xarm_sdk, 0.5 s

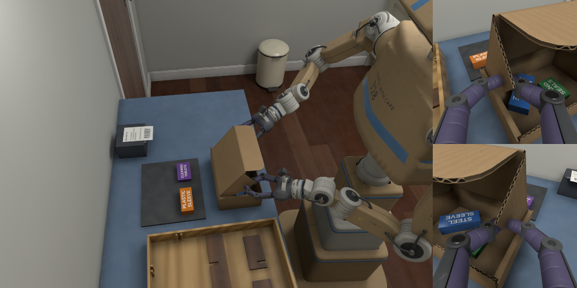R 513 -82 117, 81 50 -31, 53 -85 0, 1, tips 0 -8 147, 0 9 146. L 494 123 123, 89 -33 -31, -35 -94 0, 0, tips 0 7 145, 0 -10 145. Base. Camera 615 752 1041, -1 -66 -75, -100 3 0
right.set_servo_cartesian([513.1, -82.0, 116.8, 179.1, -72.2, 32.8])
right.set_gripper_position(8)
right.move_thumb(0.0, -8.4, 146.9)
right.move_index(0.0, 9.4, 146.4)
left.set_servo_cartesian([494.5, 122.8, 123.0, -179.9, -72.2, -20.4])
left.set_gripper_position(0)
left.move_thumb(0.0, 7.1, 145.5)
left.move_index(0.0, -9.6, 145.2)
base.move(0.0, 0.0, 0.0)

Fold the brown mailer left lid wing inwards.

right.set_servo_cartesian([507.0, -87.3, 96.7, 180.2, -71.8, 33.4])
right.set_gripper_position(0)
right.move_thumb(0.0, 5.4, 140.0)
right.move_index(0.0, -11.1, 137.2)
left.set_servo_cartesian([487.1, 125.7, 101.2, -179.7, -72.2, -21.6])
left.move_thumb(0.0, -3.4, 139.7)
left.move_index(0.0, 7.9, 137.4)
base.move(0.0, 0.1, 0.0)
